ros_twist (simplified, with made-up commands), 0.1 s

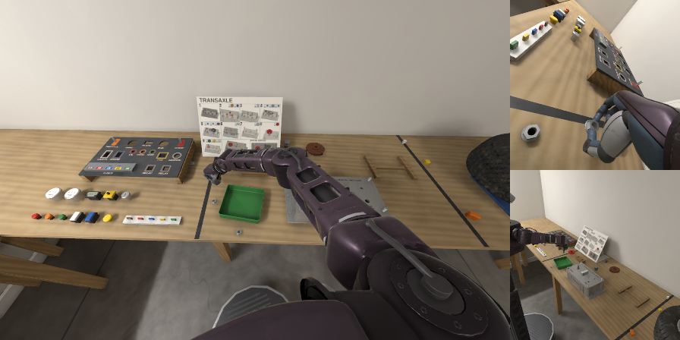R 613 -7 51, 0 0 -100, 74 67 0, 6, tips 14 25 90, 15 51 92, 5 37 54, -8 34 50, -18 35 44. Base. Head -20 50. Camera 124 -28 671, 60 -22 -77, -34 -94 0

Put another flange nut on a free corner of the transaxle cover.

twist: {linear: {x: 0.003, y: 0.001, z: 0.035}, angular: {x: 0.00, y: 0.00, z: 0.00}}
gripper: {position: 0.000}
thumb: {thumb_x: 0.000, thumb_y: 0.000, thumb_z: 0.000}
index: {index_x: 0.000, index_y: 0.000, index_z: 0.000}
middle: {middle_x: 0.000, middle_y: 0.000, middle_z: 0.000}
ring: {ring_x: 0.000, ring_y: 0.000, ring_z: 0.000}
little: {little_x: 0.000, little_y: 0.000, little_z: 0.000}
cmd_vel: {linear: {x: 0.000, y: 0.000}, angular: {z: 0.00}}
head: {pan: 0.00, tilt: 0.00}
